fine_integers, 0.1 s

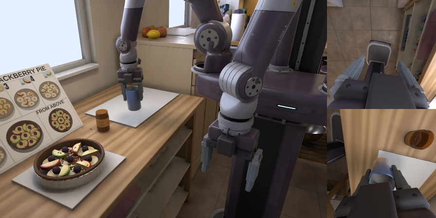R 108 -510 135, -6 3 -100, 51 -86 -6, 57. L 350 1 143, 0 0 -100, 0 -100 0, 94. Base. Camera 781 128 502, -74 -53 -42, -58 81 0
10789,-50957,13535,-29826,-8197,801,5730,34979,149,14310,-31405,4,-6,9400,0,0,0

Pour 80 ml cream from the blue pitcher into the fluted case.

15690,-49731,13534,-28876,-11158,686,4351,34972,182,14306,-31409,4,-11,9400,11,8,3
